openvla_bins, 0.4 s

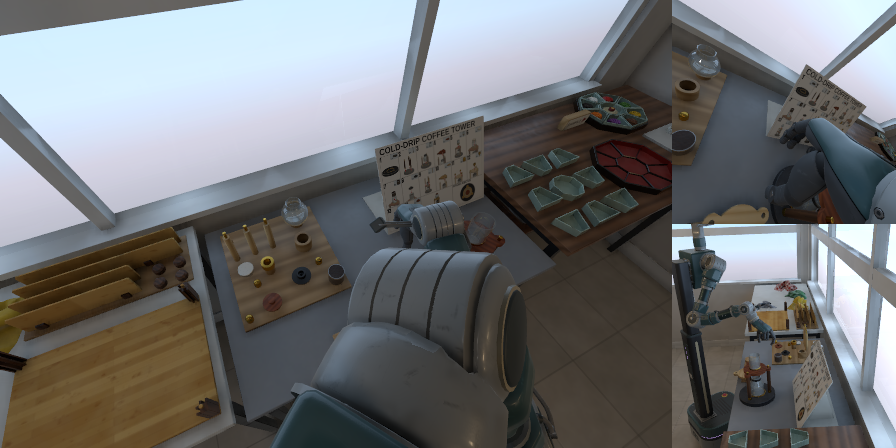R 167 33 745, 2 60 80, -1 -80 60, 65, tips 15 6 124, 24 86 125, 6 87 125, -10 40 66, -22 39 60. Base. Head -61 53. Camera 844, 0 -60 -80

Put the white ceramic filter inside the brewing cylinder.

57 145 145 128 126 125 175 128 128 128 128 128 128 128 128 128 128 128 128 128 128 128 128 128 128 128 128
